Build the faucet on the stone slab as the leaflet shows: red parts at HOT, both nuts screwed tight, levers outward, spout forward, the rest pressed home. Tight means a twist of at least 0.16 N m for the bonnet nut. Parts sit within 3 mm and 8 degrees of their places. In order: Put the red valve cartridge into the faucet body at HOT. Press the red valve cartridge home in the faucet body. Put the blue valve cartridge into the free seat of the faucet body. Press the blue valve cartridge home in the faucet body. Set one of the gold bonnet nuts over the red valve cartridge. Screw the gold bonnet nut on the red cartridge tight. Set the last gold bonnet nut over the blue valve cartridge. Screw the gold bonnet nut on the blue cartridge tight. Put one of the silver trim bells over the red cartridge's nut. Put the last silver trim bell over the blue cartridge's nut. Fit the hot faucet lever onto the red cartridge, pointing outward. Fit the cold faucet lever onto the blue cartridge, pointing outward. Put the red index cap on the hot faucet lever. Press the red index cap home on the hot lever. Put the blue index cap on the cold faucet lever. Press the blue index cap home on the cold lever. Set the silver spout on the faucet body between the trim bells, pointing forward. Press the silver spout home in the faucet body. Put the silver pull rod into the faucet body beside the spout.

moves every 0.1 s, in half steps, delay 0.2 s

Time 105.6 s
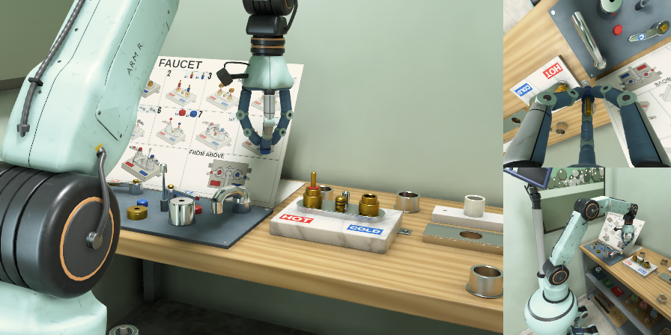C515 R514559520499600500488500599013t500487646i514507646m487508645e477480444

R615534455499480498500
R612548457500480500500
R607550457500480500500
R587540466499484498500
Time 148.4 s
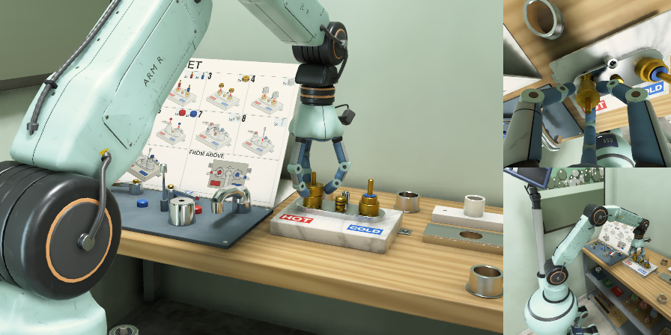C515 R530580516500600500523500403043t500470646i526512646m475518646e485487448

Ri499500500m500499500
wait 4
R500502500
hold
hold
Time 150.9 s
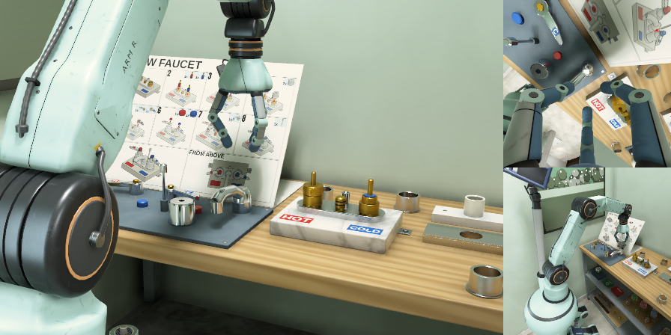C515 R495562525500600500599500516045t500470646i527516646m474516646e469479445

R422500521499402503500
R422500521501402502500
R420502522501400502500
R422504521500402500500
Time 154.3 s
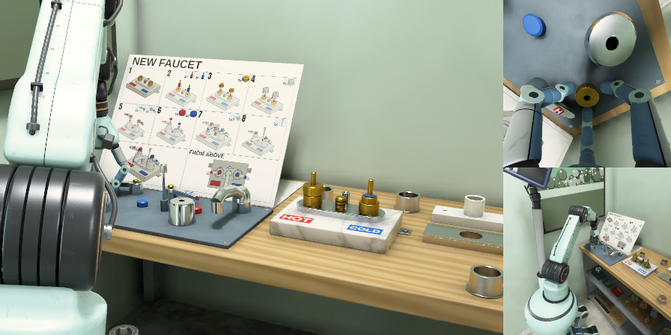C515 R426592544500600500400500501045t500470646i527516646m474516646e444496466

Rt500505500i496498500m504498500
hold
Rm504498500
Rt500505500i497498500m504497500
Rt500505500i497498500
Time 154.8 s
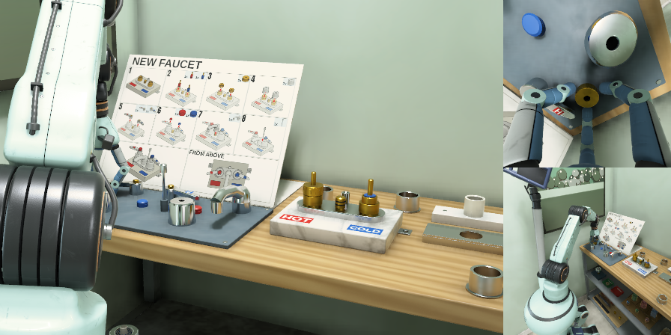C515 R426593544500600500400500501038t500474646i524514646m476514646e444496466

Ri497498500m504498500
Rt500499500i499499500m499500500
Rt500508497i491495496m510494496
Rt500516493i481489491m519489490
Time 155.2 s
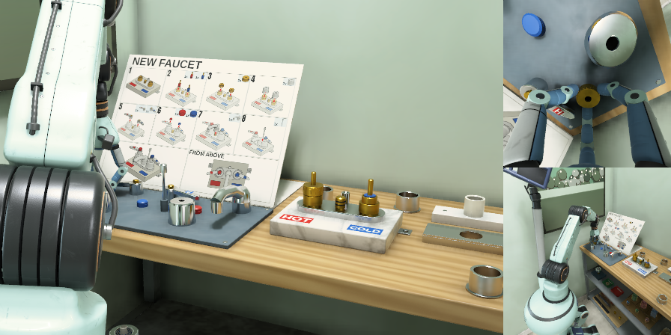C515 R426592544500600500400500501033t500477647i522513647m479513647e444496466

Rt500522489i474485485m526485484
R500498500
R500486500i476486486
R503468501
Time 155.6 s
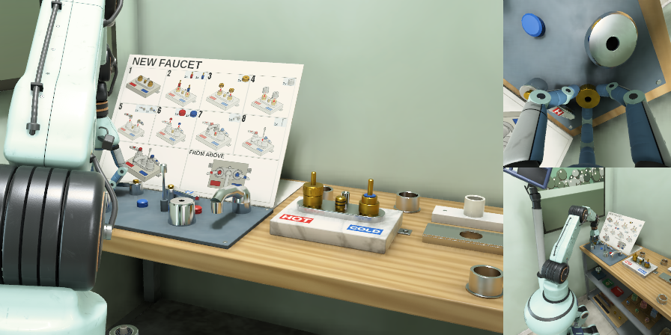C515 R426593544500600500400500501028t500479646i520512646m480512646e444496466

R516442495500498500500
R535422488500496500500
R568410481500492500500
R597410472500488500500
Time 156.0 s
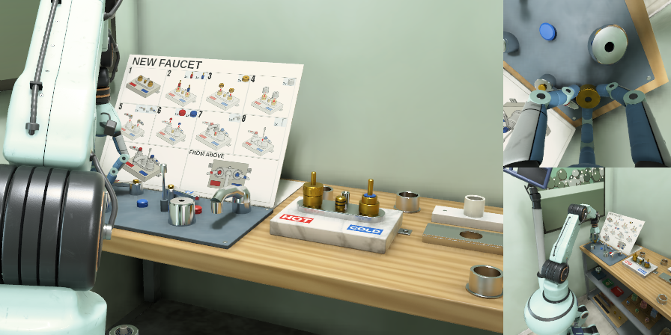C515 R429581543500600500400500499028t500479646i520512646m480512646e446491462

R615418466498484501500
R618430464498484501500
R620456463499484498500
R623480464499484498500
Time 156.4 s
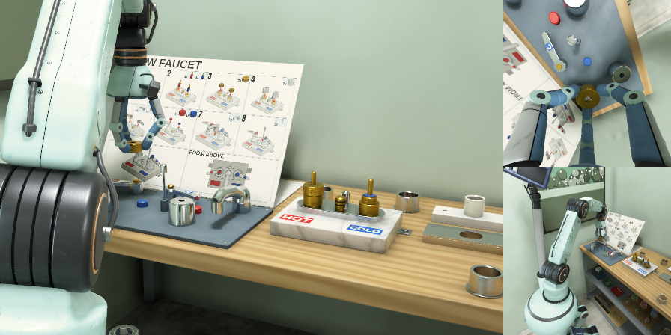C515 R452564536499600500401499489028t500479646i520512646m480512646e456481451

R623496464499484498500
R621500465500484500500
R620502463500484500500
R620504463499484498500
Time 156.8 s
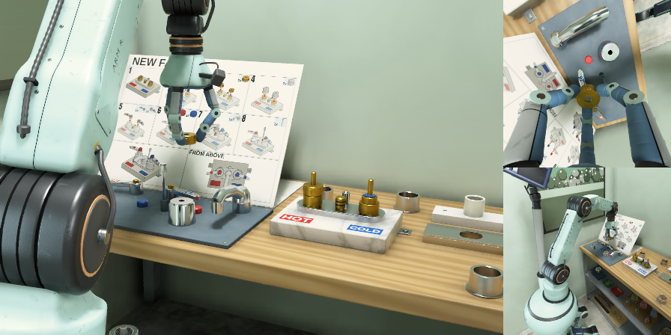C515 R479561528499600500403499477028t500479646i520512646m480512646e465478444

R620508463499484498500
R619510466499484498500i476485485
R621512465499484498500
R618516464500484500500
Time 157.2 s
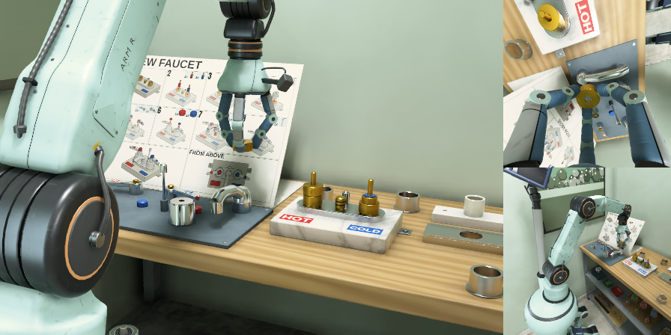C515 R505563520500600500406500465028t500479646i520512646m480512646e473478442

R623516464500482500500
R619516466499484498500
R619512466499484498500
R612510465501484497500
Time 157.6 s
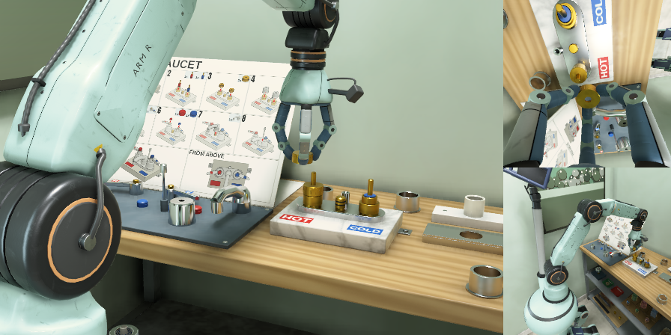C515 R531566512499600500411499454028t500479646i520512646m480512646e483483443

R590508472502488499500
R567506479500492500500
R534502491499496498500
R512500497
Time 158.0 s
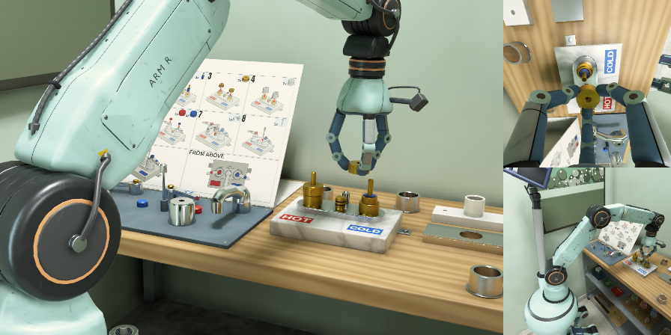C515 R551568505499600500416499446028t500479646i520512646m480512646e493489443

hold
R500500500
hold
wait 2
R501500502
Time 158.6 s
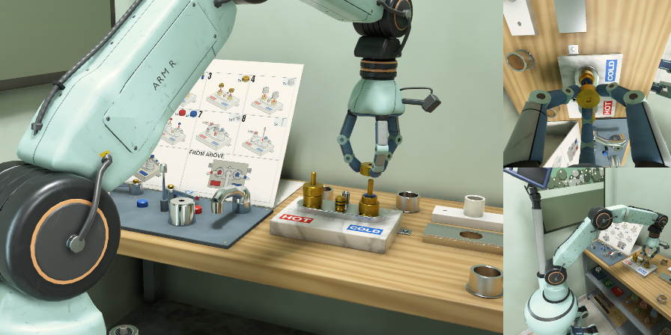C515 R553568505500600500416500445028t500479646i520512646m480512646e494489443

R502502503
R502510503
R501520502
R500526500
R500530500i477484485m525486485
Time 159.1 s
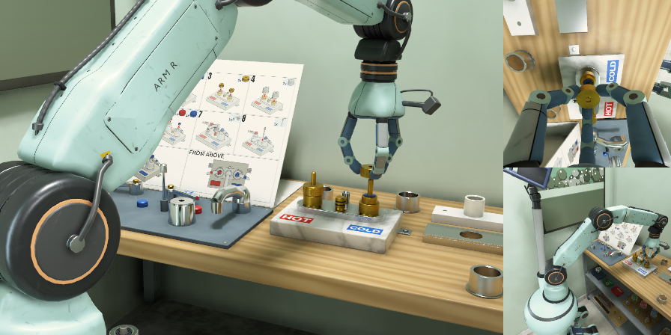C515 R553570506500600500416500445028t500479646i520512646m480512646e495490444

R500532500
R500530500
R500524500
R500516500
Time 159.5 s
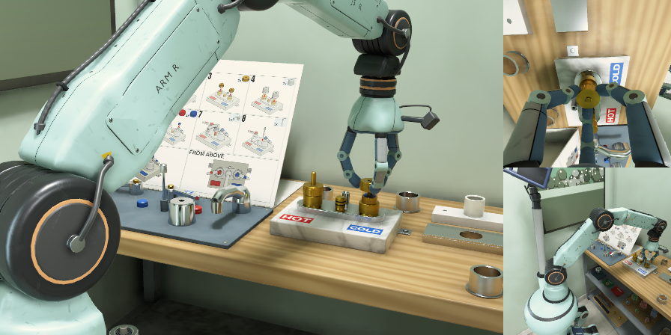C515 R553577506500600500416500445028t500479646i520511646m481512646e495492445

hold
hold
hold
R500500500502526499500
R500500500502556499500
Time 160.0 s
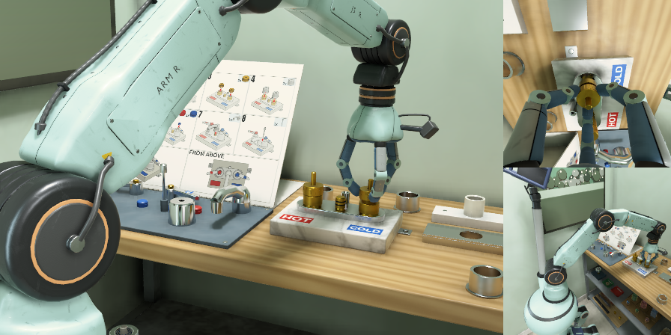C515 R553579505500600500416500445028t500479646i521512646m481512646e496492445

R500500500500584500500i475486485
R500500500498602501500
R498500501500608500500
R498500501500610500500m523484485
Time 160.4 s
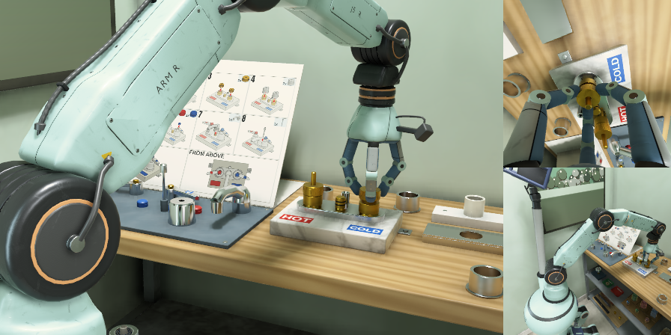C515 R553579505500600500401500489028t500479646i521511646m481512645e496492445

R498500501500610500500
R499502503500610500500
R499500503500610500500
R499500503500612500500
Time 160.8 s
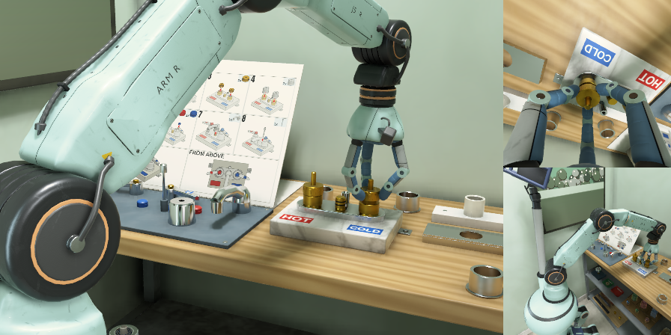C515 R553579505500600500424500565028t500479646i521511646m481511645e496492445

R499500503500612500500
R499500503500610500500i475488485m523486486
R500500504500610500500
R500500504499610498500
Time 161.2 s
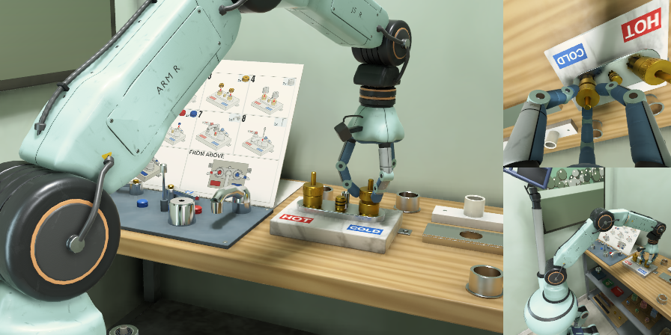C515 R553579505500600500496500600028t500478646i521511645m481511645e496492445

R500500504499610498500
R500500504502610499500
R502500503502610499500
R502500503502610499500i477488487
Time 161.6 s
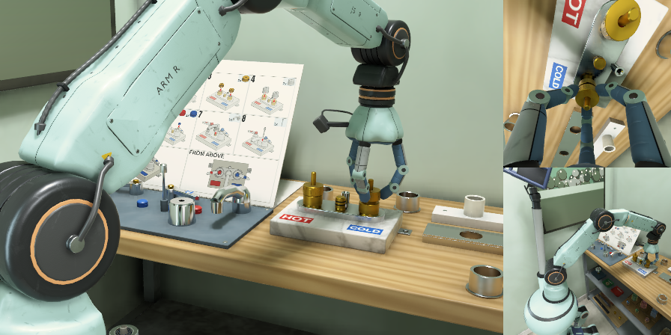C515 R553579505500600499571501570028t500478646i520511645m480510645e496492445

R502500503499610498500
R502500503499610498500
R502500503501610497500
R502500503502612499500
